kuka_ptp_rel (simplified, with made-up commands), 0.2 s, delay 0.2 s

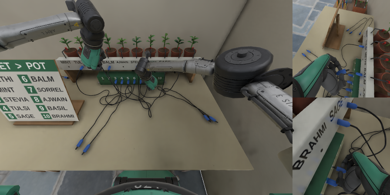R joints 95 5 -112 62 -107 71 -12, 633 -2 31, 43 39 -82, 0 -90 -43, 2, tips 18 33 107, 19 57 108, 7 45 63, -10 43 56, -22 42 51. L joints 105 45 -89 100 -108 104 10, 568 218 229, 64 -11 -76, 45 -74 50, 2, tips 17 -34 106, 19 -57 108, 7 -45 63, -10 -43 56, -22 -42 51. Torso joints 243. Base. Head 0 43. Camera 136 0 491, 64 0 -77, 0 -100 0

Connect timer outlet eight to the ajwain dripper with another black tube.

R: PTP_REL {A1 -0.10, A2 -0.36, A3 0.12, A4 -0.81, A5 0.16, A6 0.00, A7 -0.49}
R: GRIP(0.0)
L: PTP_REL {A1 -0.02, A2 -0.05, A3 -0.02, A4 -0.11, A5 -0.01, A6 -0.03, A7 -0.05}
L: GRIP(0.0)
